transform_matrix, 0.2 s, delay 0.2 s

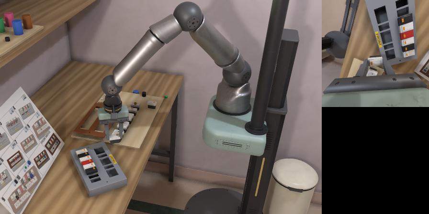R 468 307 109, 0 0 -100, 88 48 0, 41. Base. Camera 23 1431 996, 19 -83 -53, -97 -24 2
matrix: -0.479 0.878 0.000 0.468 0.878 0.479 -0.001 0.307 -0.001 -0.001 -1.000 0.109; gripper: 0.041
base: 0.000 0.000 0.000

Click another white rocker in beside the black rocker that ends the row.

matrix: -0.593 0.805 0.003 0.484 0.805 0.593 0.002 0.422 0.000 0.003 -1.000 0.105; gripper: 0.031
